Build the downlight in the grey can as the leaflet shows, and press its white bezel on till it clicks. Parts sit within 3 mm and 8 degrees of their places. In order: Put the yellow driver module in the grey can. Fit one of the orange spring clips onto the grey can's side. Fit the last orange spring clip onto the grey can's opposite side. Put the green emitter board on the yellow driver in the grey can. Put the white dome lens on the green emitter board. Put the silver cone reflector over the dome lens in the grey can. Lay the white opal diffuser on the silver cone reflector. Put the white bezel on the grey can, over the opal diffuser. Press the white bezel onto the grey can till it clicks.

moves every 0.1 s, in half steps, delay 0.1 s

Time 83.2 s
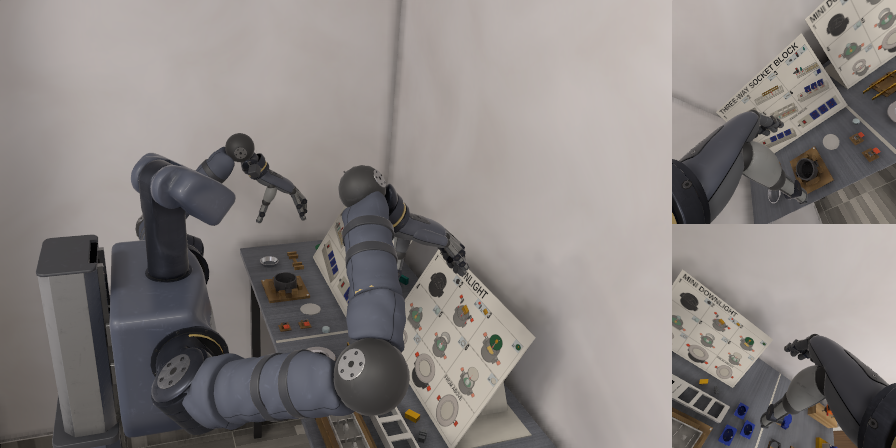C525 R541641497515599505593484534096t515488623i521606624m504606625r487607622l472604602e513632414 L468685646500600500404500472096t515512623i521394624m504394625r487393622l472396602e387690632

hold
hold
hold
hold
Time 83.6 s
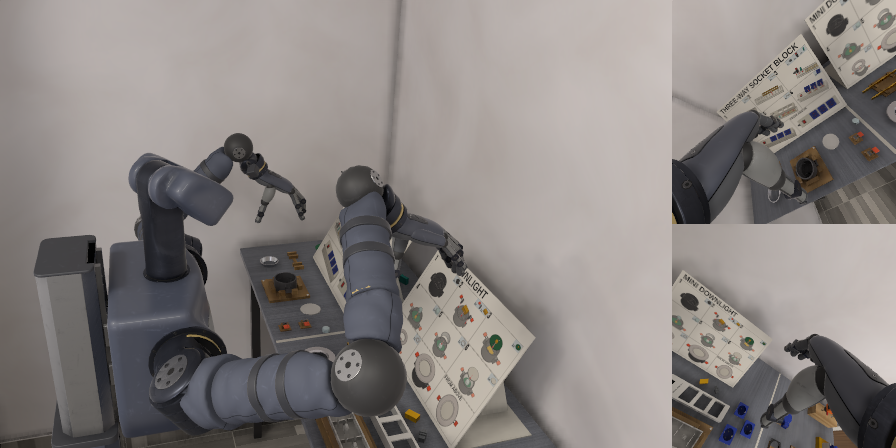C525 R542641498515599505593485533096t515488623i521606624m504606625r487607622l472604602e513632413 L469685646500600500404500472096t515512623i521394624m504394625r487393622l472396602e387690632

hold
hold
hold
hold
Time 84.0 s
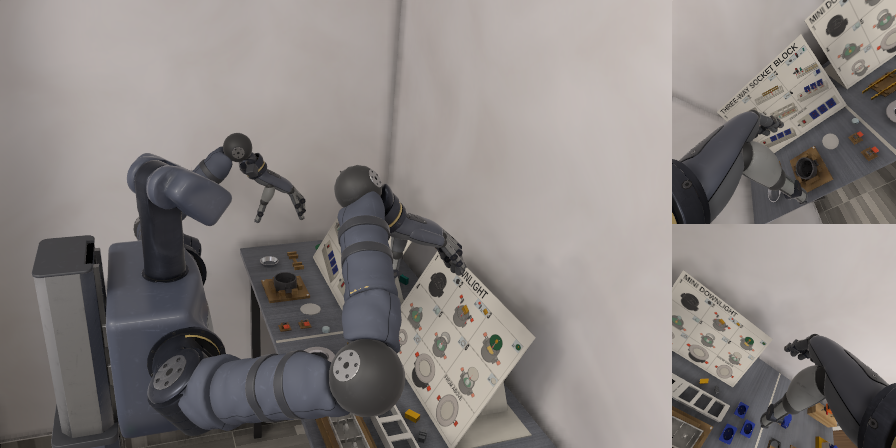C525 R541641498515599505593484533096t515488623i521606624m504606625r487607622l472604602e513632413 L469685646500600500404500472096t515512623i521394624m504394625r487393622l472396602e387690632

L500502500498498499500
L500508500496496500500
L502516501493494501500
L504522502488494501500e504516497
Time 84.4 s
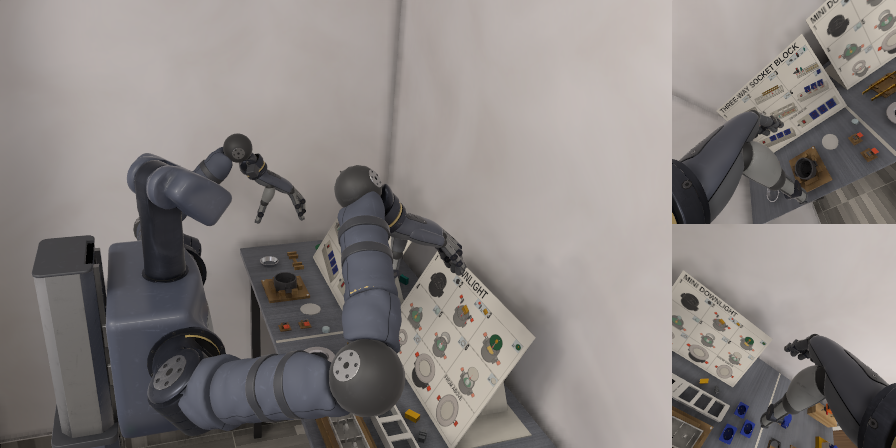C525 R541641498515599505593484533096t515488623i521606624m504606625r487607622l472604602e513632413 L469686646500600498405499470096t515512623i521394624m504394625r487393622l472396602e387691631

L506528501487492500500e509524496
L507534499484488500500e512528495
L510540498481486501500e508528493
L514546496478486502500e511532492
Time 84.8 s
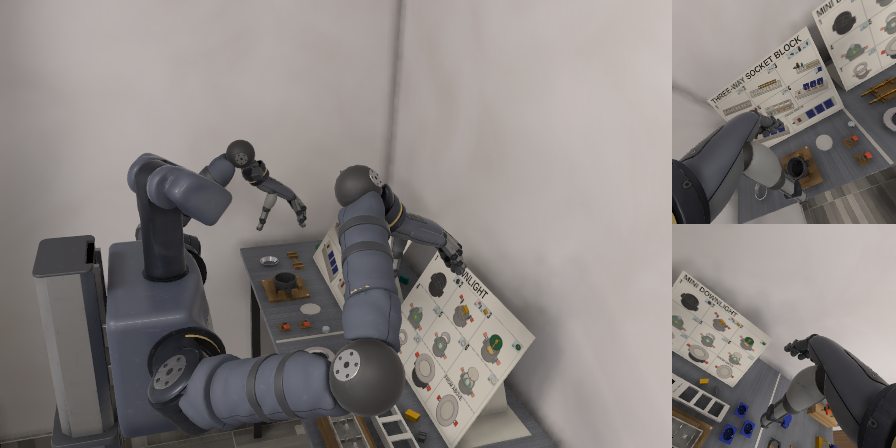C525 R541641498515599505593484534096t515488623i521606624m504606625r487607622l472604602e513632413 L470693646500599487407495463096t515512623i521394624m504394625r487393622l472396602e389697630

L518550492476486503500e515534492
L523554487473484504500e518538492
L528558481471484503500e524542490
L537562474470486505500e529546488
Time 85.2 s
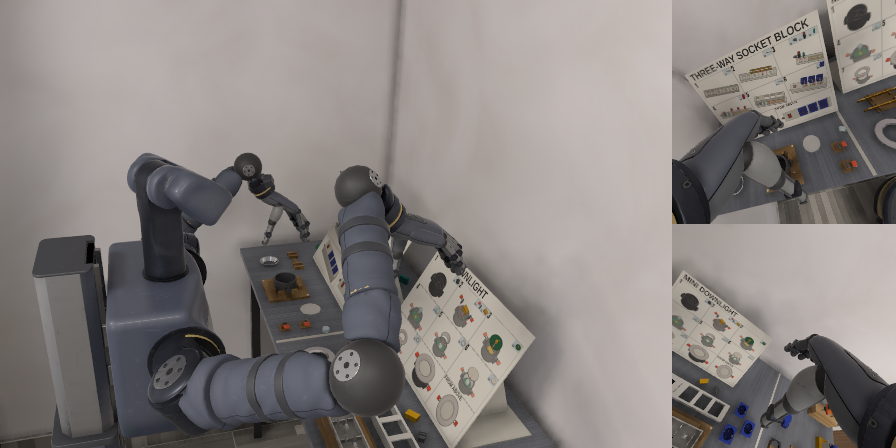C525 R541641498515599505593484533096t515488623i521606624m504606625r487607622l472604602e513632413 L474704643500595469412485455096t515512623i521394624m504394625r487393622l472396602e393704629

L543564466469486506500e536546488
L551564459468486508500e543546487
L559562450468488508500e550548484
L566560440468490508500e557546483
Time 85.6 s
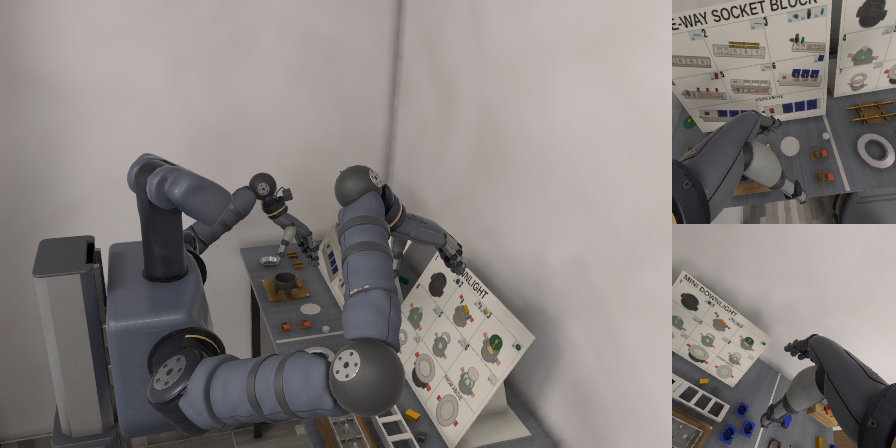C525 R541641498515599505593484533096t515488623i521606624m504606625r487607622l472604602e513632414 L484717634500585448418470452096t515512623i521394624m504394625r487393622l472396602e402714626

L573556428469492511500e562542481
L578550417473494513500e571538482
L581544408476496515500e577532480
L582538399478498515500
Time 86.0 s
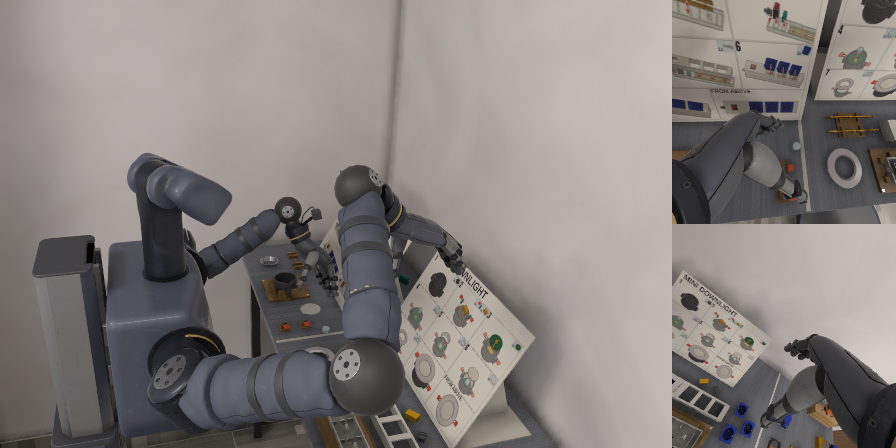C525 R541641498515599505593484533096t515488623i521606624m504606625r487607622l472604602e513632413 L497727620497573432423455455096t515512623i521394624m504394625r487393622l472396602e413720623

L582528390482500517500
L581522382486502517500e593512475
L580514377492504519500e595502476
L574508374498506517500e596494474
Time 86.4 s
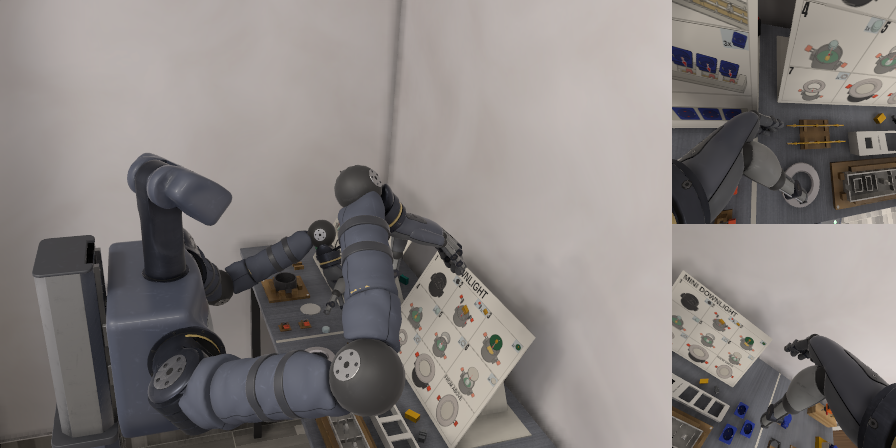C525 R541641498515599505593484533096t515488623i521606624m504606625r487607622l472604602e513632413 L517734593486561422431438463096t515512623i521394624m504394625r487393622l472396602e437725617

L566502372503506515500e597488472
L556500374508506515500e594480469
L550500377513506514500r500496499e592472468
L544498385517504511500r500495499e588464468
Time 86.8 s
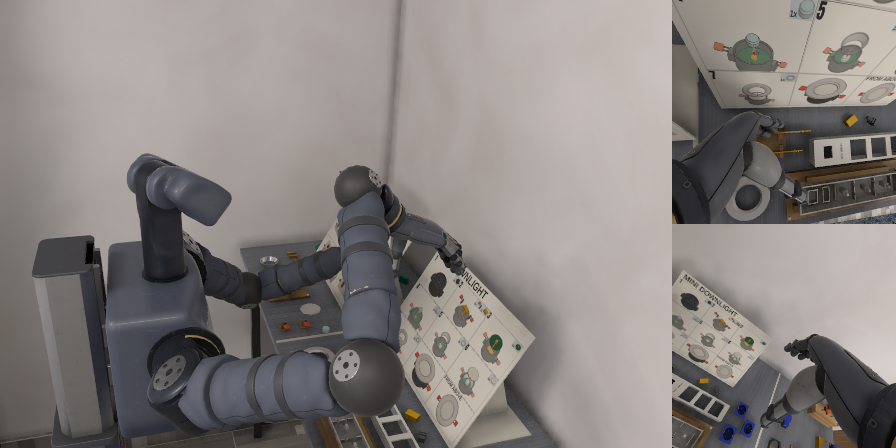C525 R541641498515599505593484533096t515488623i521606624m504606625r487607622l472604602e513632414 L530734566475562426437431464096t515512623i521394624m504394625r487397622l472396602e457720610

L535498392520504509500r500495499e584458466
L530496402527502505500e580452466
L524496413530502503500r500501500e574446465
L520498425532500499500r500501500e567444463
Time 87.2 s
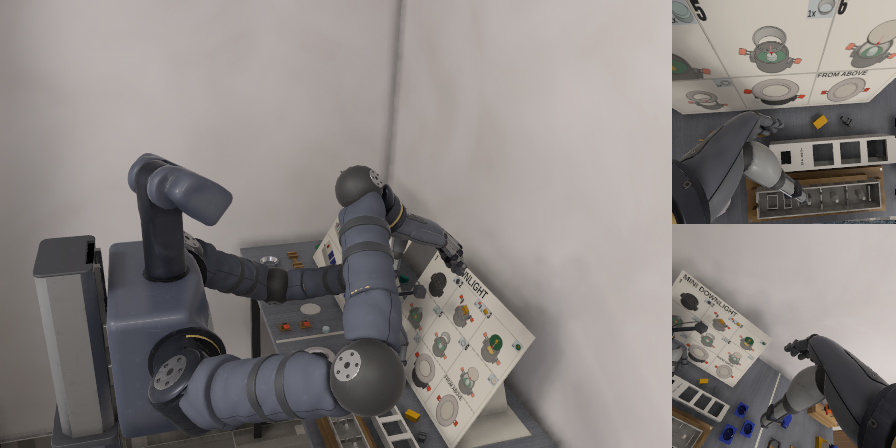C525 R541641498515599505593484533096t515488623i521606624m504606625r487607622l472604602e513632414 L537734545469572438441435453096t515512623i521394624m504394625r487392622l472396602e475710602

L518498437531498496500e560442464
L518498450533496493500e553442465
L516498461532496490500e548440466
L516498470533494488500e542438468
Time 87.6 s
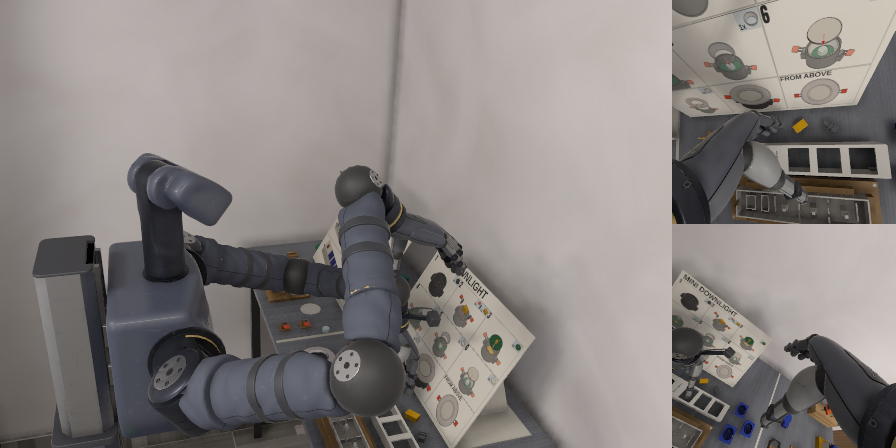C525 R541641497515599505593484533096t515488623i521606624m504606625r487607622l472604602e513632413 L540734534472584454440447440096t515512623i521394624m504394625r487393622l472396602e484701596

L518496480532494488500e536444467
L518494487531494485500e530446469
L519494494528494486500e524450472
L517492498525494484500e520452475
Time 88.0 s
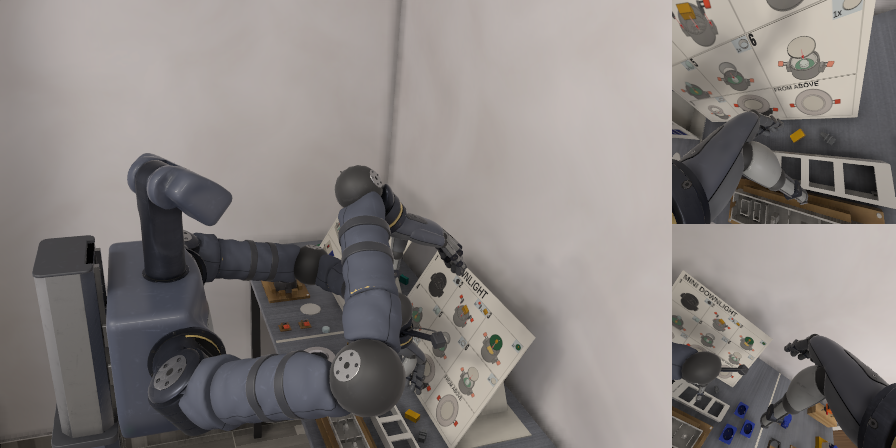C525 R541641497515599505593484533096t515488623i521606624m504606625r487607622l472604602e513632414 L545734529483596478439472426096t515512623i521394624m504394625r487393622l472396602e493686588

L517492502522496485500e516458479
L516492504521496486500e511468479
L513490505517496489500e510472481
L511492506513496489500e509476484
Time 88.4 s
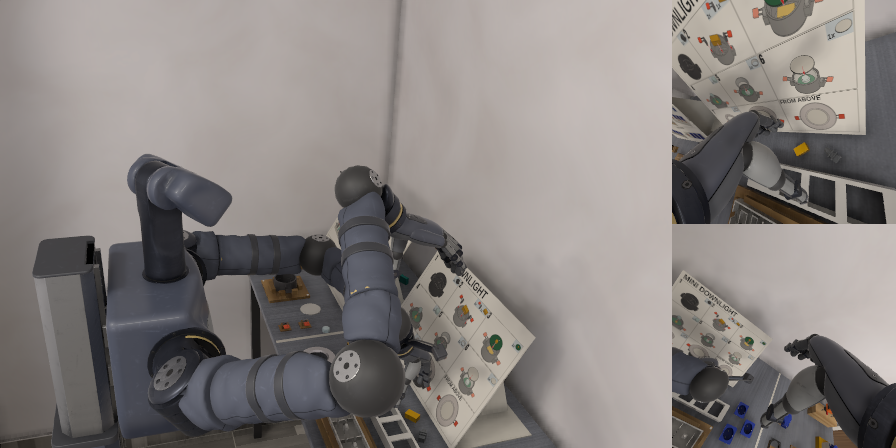C525 R541641498515599505593484534096t515488623i521606624m504606625r487607622l472604602e513632413 L549732531494600493440491421096t515512623i521394624m504394625r487393622l472396602e496678583

L509494505509498491500e506480489
L507494504507498495500e505482491
hold
L500498500
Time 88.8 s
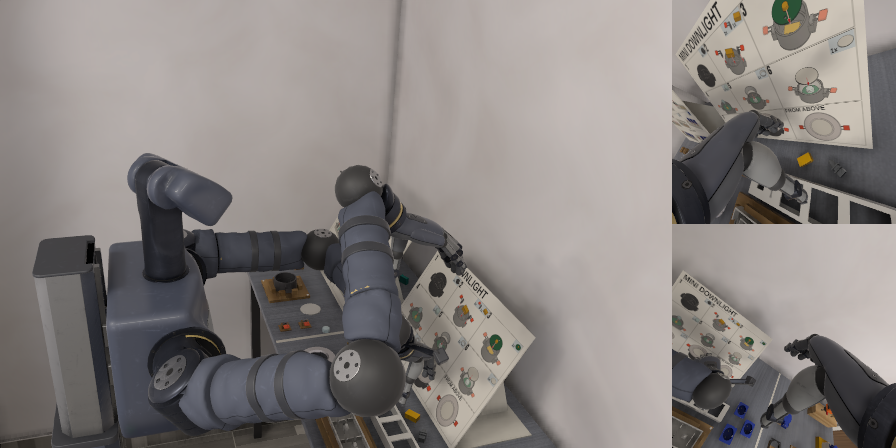C525 R541641498515599505593484533096t515488623i521606624m504606625r487607622l472604602e513633414 L551731532500600500441500419096t515512623i521394624m504394625r487393622l472396602e497675581

hold
hold
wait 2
Li499500500m500507500r500502500
Li497500500m500533494r500520501l501508504
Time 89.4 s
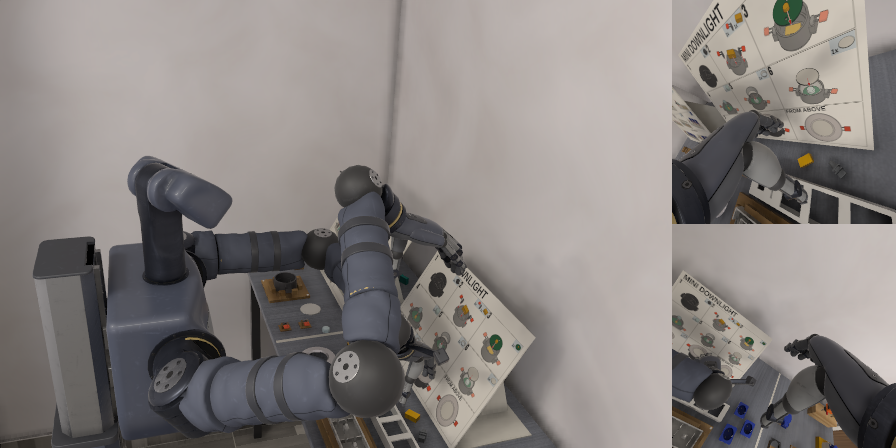C525 R541641498515599505593484533096t515488623i521606624m504606625r487607622l472604602e513633414 L551731532500600500441499419096t515512623i521394624m504394625r487393622l472396602e497675582

L500500500501500498500i495500500m501555473r501552487l503537506
Li495500500m502551457r502562457l507561486
Lm502527461r502542447l506553460
Lm501508478r502514461l505527456
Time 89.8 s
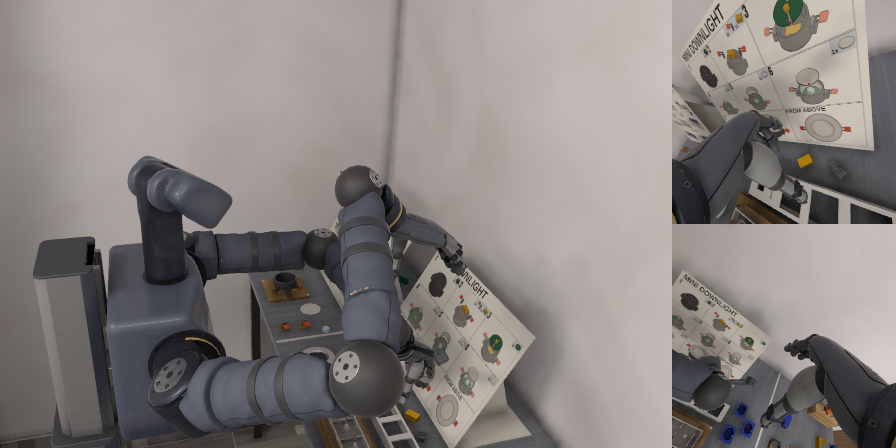C525 R541641498515599505593484533096t515488623i521606624m504606625r487607622l472604602e513633414 L551731532500600500441500419075t515512623i516395624m505448600r488446607l474435607e497675581

Lm500503492r501501487l501504474
Lm500501495r500500498l500500491
Lm500500496r500500498
Lt500495502i500511502r500500497l500499496
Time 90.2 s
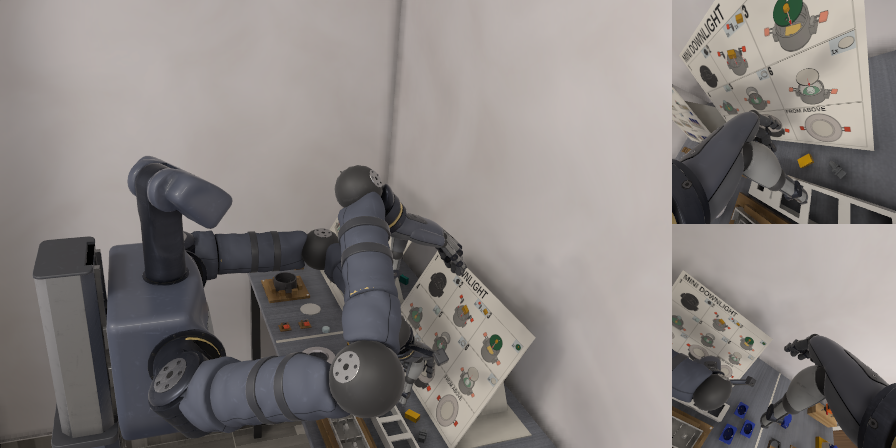C525 R541641498515599505593484533096t515488623i521606624m504606625r487607622l472604602e513633414 L551731532500600500441500419071t515512623i515395624m506457577r490460569l479461564e497675581

L500504500t500488502i500517502
L500510500t500489501i500516501
L500516500t500488500i500511500l500500499
L499518502t500490500i500511500
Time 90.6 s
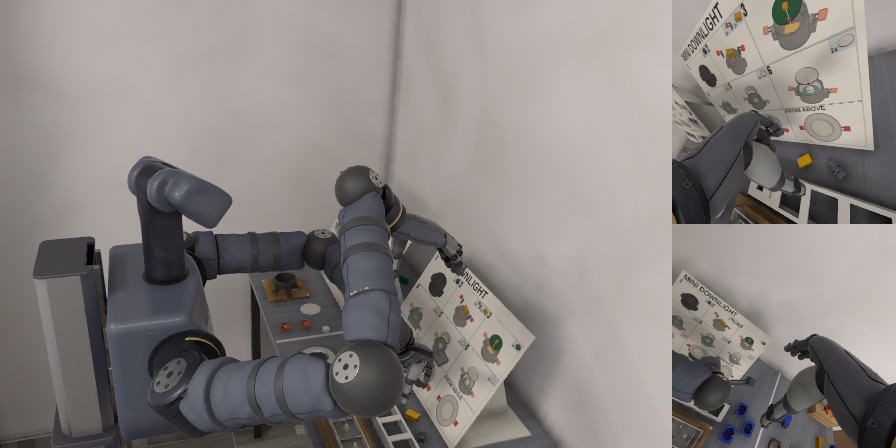C525 R541641498515599505593484533096t515488623i521606624m504606625r487607622l472604602e513633414 L551732532500600500441500419052t515501625i515412626m506456574r490460566l479461560e497676581

L499520502t500489500i500512500
L500520500t500489500i500511500
L500518500t500490500i500507500
L500516500t500490500i500506500
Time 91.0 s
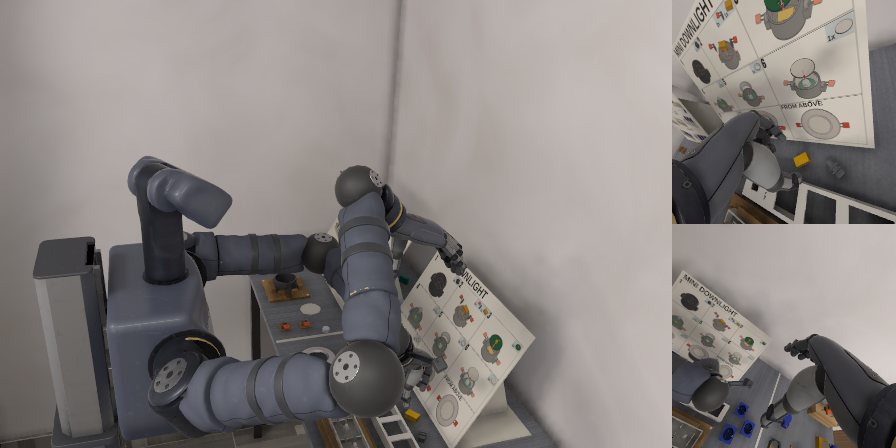C525 R541641498515599505593484533096t515488623i521606624m504606625r487607622l472604602e513633414 L551736532500600500441500419034t515489625i515424626m506457574r490460566l478461559e497678581

L500514500t500491500i500505500
L498512499t500500499i500504499
Lt500496499i500508499m500500498r500499498l501500498
L500502500t500496500i500501500m501500500r500499500l501500500
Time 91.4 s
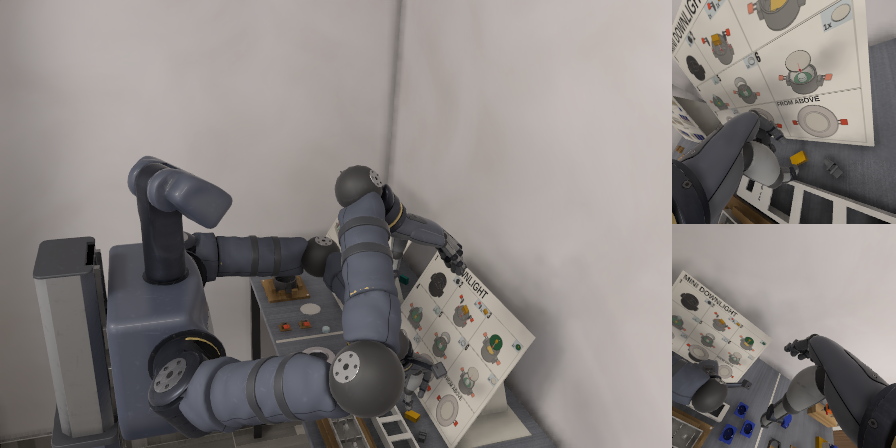C525 R541641498515599505593484533096t515488623i521606624m504606625r487607622l472604602e513633414 L551739532500600500441500419022t515480624i515431625m506457574r490460566l478461559e497680581

Lt500495500i500503500r500500499
Lt500501500i500497500m500500501r500500501l500500501
Lt500499500
hold
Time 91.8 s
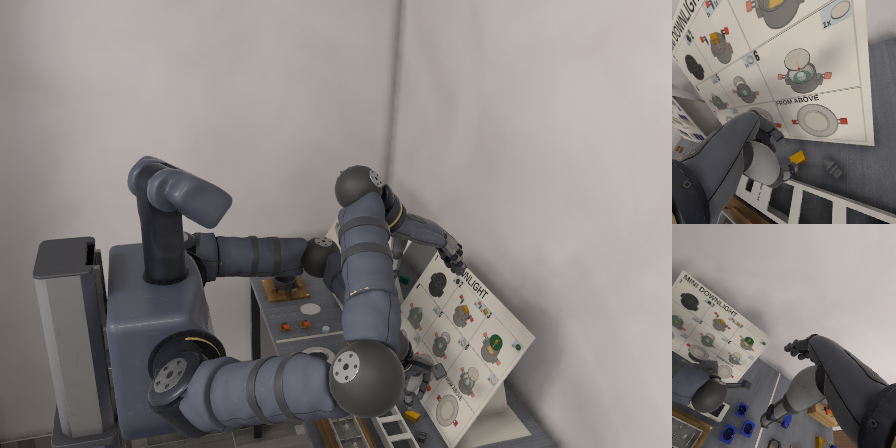C525 R541641498515599505593484533096t515488623i521606624m504606625r487607622l472604602e513633414 L551739532500600500441500419017t515477624i516432625m507457574r490460566l479461559e497680581

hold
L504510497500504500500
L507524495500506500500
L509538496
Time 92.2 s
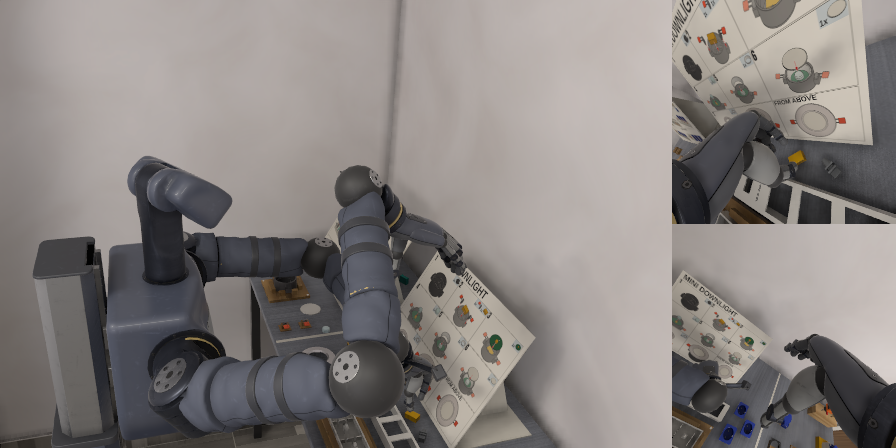C525 R541641498515599505593484533096t515488623i521606624m504606625r487607622l472604602e513633414 L552741531500600500439500421017t515475624i516431625m506457574r490460566l479461559e497681580

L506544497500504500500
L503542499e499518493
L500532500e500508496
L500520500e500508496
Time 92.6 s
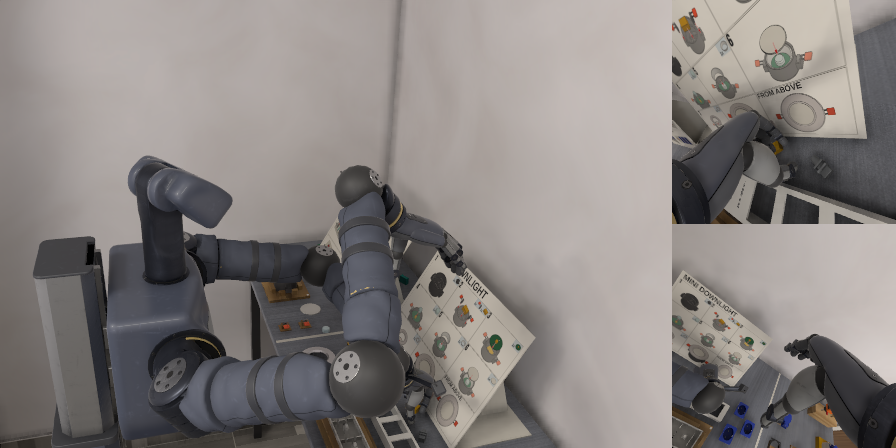C525 R541641498515599505593484533096t515488623i521606624m504606625r487607622l472604602e513633414 L553749531500600500438500422017t515475624i516431625m506457574r490460566l479461559e497684579

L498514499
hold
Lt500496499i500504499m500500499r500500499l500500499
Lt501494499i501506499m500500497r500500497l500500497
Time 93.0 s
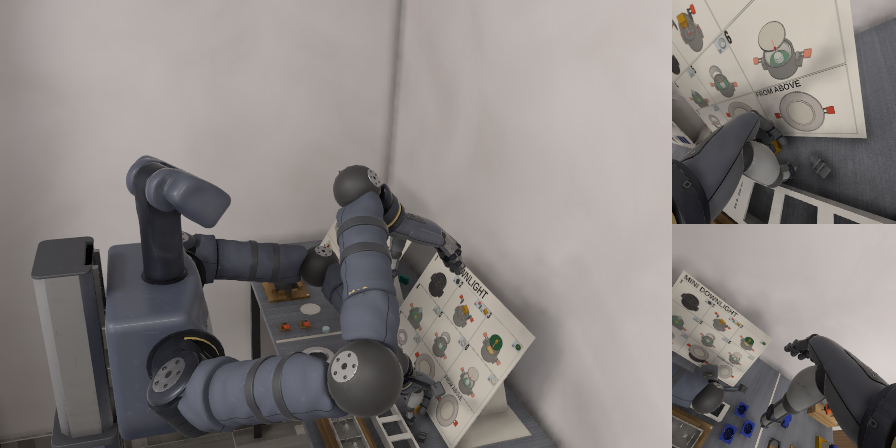C525 R541641497515599505593484533096t515488623i521606624m504606625r487607622l472604602e513633414 L553749531501600500438500422016t515475624i515430625m506457574r490460566l479461559e497685579

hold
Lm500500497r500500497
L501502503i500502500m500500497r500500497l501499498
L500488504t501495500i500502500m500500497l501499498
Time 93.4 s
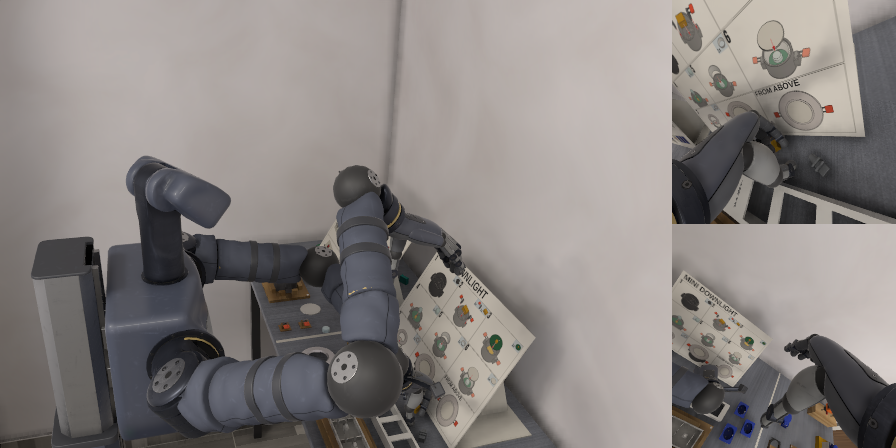C525 R541641497515599505593484533096t515488623i521606624m504606625r487607622l472604602e513633414 L553749530500600499438500422012t515473623i516435624m506457570r490460563l479461557e497685579

L502470505t500495500m500500497r500500497l501499498
L500454509i500502500m500500497r500500497l500500498
L495456522t500505501i499496501m500500506r500500505l500501505
L493466535500498500500t500506501
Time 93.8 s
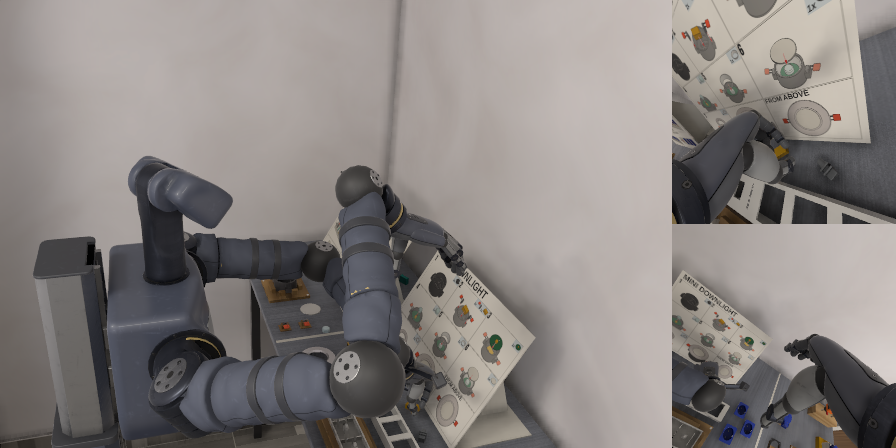C525 R541641497515599505593484533096t515488623i521606624m504606625r487607622l472604602e513633414 L553743532500600500438500422005t515467623i516438624m506457567r490460560l479460554e497682581

L494478536e492478532
L497486530e493482526
L497494519
L497496510m500500501
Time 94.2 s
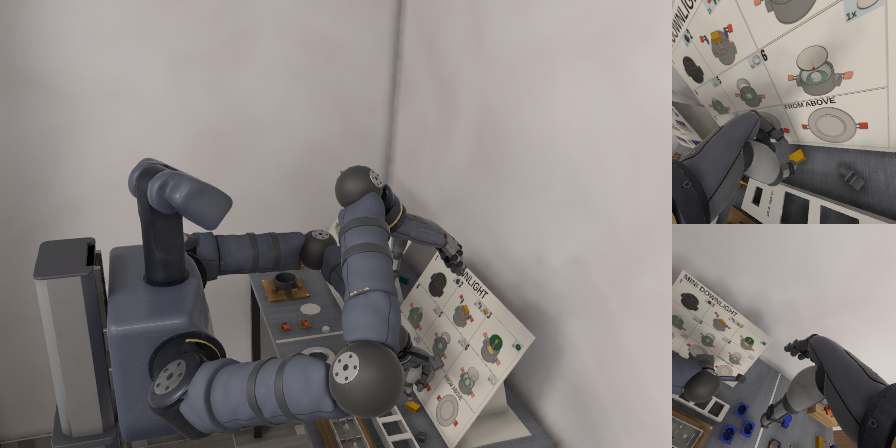C525 R541641498515599505593484533096t515488623i521606624m504606625r487607622l472604602e513633414 L552739539500600500438500421013t515473624i515433625m507457574r490460566l479461560e495678587

hold
hold
hold
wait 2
Re502492496 L505508496e502496492
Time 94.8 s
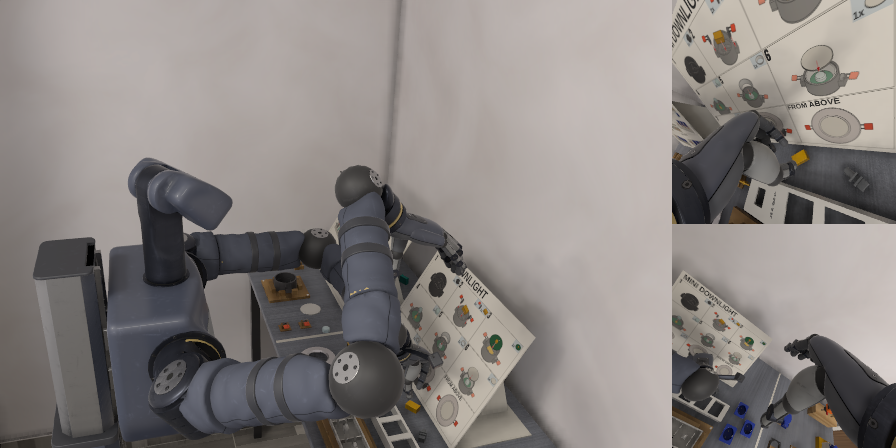C525 R541641498515599505593484533096t515488623i521606624m504606625r487607622l472604602e513633414 L552739540500600500438500421013t515473624i515433625m507457574r490460566l479461560e494678588

L511518492500502500500
L512530491
L509540491500502500500
L507536495
